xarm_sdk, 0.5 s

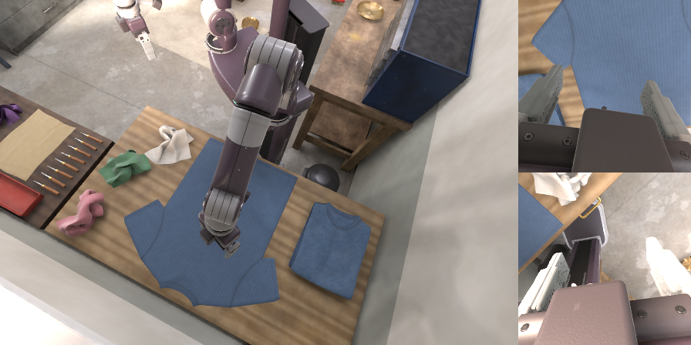R 335 -244 1244, 0 0 -100, 0 -100 0, 94. L 457 467 1223, 21 8 -97, 14 -99 -5, 94. Base. Camera 437 557 1884, -26 -27 -93, -83 56 7
right.set_servo_cartesian([334.6, -243.9, 1244.4, 179.9, 0.2, 0.0])
right.set_gripper_position(850)
left.set_servo_cartesian([456.6, 466.7, 1223.3, -177.0, -12.8, 7.6])
left.set_gripper_position(850)
base.move(0.0, 0.0, 0.0)

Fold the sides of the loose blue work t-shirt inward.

right.set_servo_cartesian([330.9, -246.2, 1245.0, 180.0, 0.1, 0.0])
left.set_servo_cartesian([452.8, 464.5, 1225.6, -176.9, -13.1, 7.6])
base.move(10.5, 8.2, -2.0)
